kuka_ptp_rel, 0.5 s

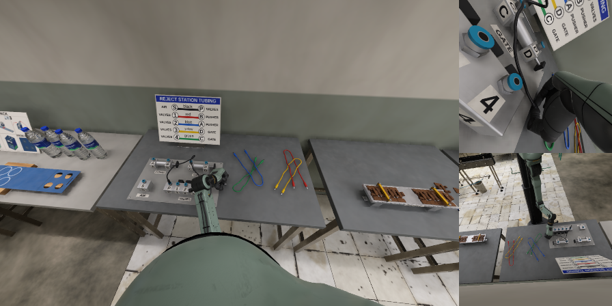R joints -1 3 107 -32 -79 9, 573 -104 3, -10 -40 -91, 95 -32 4, 0, tips 22 40 128, 25 67 130, 8 52 85, -14 48 76. Torso joints 670. Base. Head -15 48. Camera 106 -20 799, 65 -17 -74, -26 -97 0

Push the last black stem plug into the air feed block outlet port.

PTP_REL {A1 -0.58, A2 -0.58, A3 4.91, A4 -1.12, A5 -1.42, A6 2.07}
SET_thumb({thumb_x 0.7, thumb_y 2.0, thumb_z 0.4})
SET_index({index_x 0.2, index_y -1.8, index_z 0.3})
SET_middle({middle_x 0.0, middle_y -0.4, middle_z -5.1})
SET_ring({ring_x 0.0, ring_y 1.0, ring_z -2.6})
